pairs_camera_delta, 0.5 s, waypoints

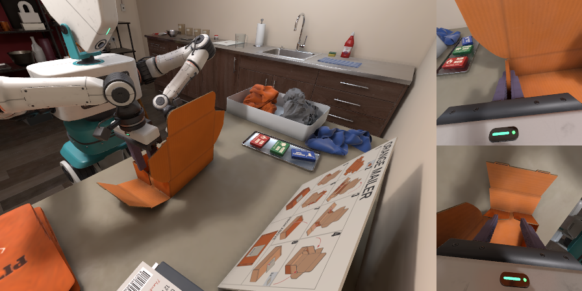R -206 75 607, 4 77 64, -85 -31 43, 64. L -41 19 773, 70 71 -8, -55 46 -70, 9. Base. Camera 495, 2 -82 -57

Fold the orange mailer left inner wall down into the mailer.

R: position x=-1 y=+8 z=+4 rotation rx=+0.2 ry=-0.4 rz=+0.5 grip=+1 | L: position x=+2 y=+4 z=+5 rotation rx=+0.7 ry=-0.6 rz=+0.3 grip=+10 | base forward=+0 left=+0 turn_left=+0.0
